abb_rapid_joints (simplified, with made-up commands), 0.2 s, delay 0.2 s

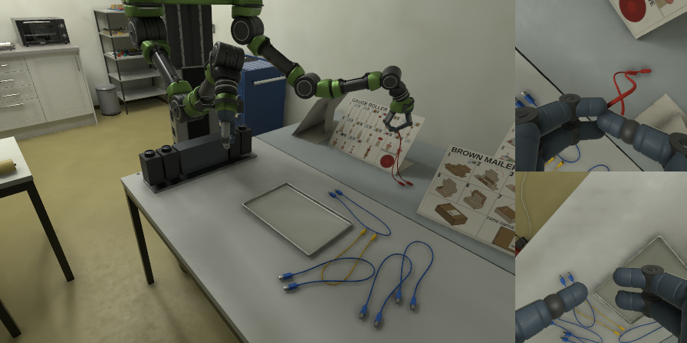R joints -9 49 85 -23 -100 -155, 719 -157 1101, 0 0 -100, -89 45 0, 22, tips 0 -20 129, 12 19 130, -12 19 130. L joints 34 51 59 -14 -72 -159, 665 642 980, 0 0 -100, 57 82 0, 0, tips 0 5 129, 12 -4 131, -12 -3 131. Torso joints 587. Base. Camera 1433 -453 1479, -75 42 -51, 47 88 3
T_ROB_R: MoveAbsJ [-9.5,49.2,85.3,-22.9,-99.6,-154.7], v10, fine, tool0;
T_ROB_R: g_MoveTo 22.0;
T_ROB_R: Set_thumb [0.0,-20.2,129.4];
T_ROB_R: Set_index [11.5,18.6,130.4];
T_ROB_R: Set_middle [-11.5,19.2,130.4];
T_ROB_L: MoveAbsJ [33.8,51.1,59.1,-14.3,-72.4,-158.6], v10, fine, tool0;
T_ROB_L: g_MoveTo 0.0;
T_ROB_L: Set_thumb [0.0,5.2,129.0];
T_ROB_L: Set_index [11.5,-4.0,130.6];
T_ROB_L: Set_middle [-11.5,-2.6,130.9];
Set_torso [587.4];
Set_base [0.0,0.0,0.0];

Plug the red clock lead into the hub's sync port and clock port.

T_ROB_R: MoveAbsJ [-9.5,49.2,85.3,-22.9,-99.6,-154.6], v150, fine, tool0;
T_ROB_R: g_MoveTo 21.7;
T_ROB_R: Set_thumb [0.0,-20.4,129.5];
T_ROB_R: Set_index [11.5,18.7,130.3];
T_ROB_R: Set_middle [-11.5,18.9,130.3];
T_ROB_L: MoveAbsJ [33.9,51.0,59.2,-14.3,-72.5,-158.6], v150, fine, tool0;
T_ROB_L: Set_thumb [0.0,-5.6,121.4];
T_ROB_L: Set_index [11.5,4.1,125.6];
T_ROB_L: Set_middle [-11.5,6.2,125.0];
Set_torso [627.7];
Set_base [-0.2,0.1,0.0];
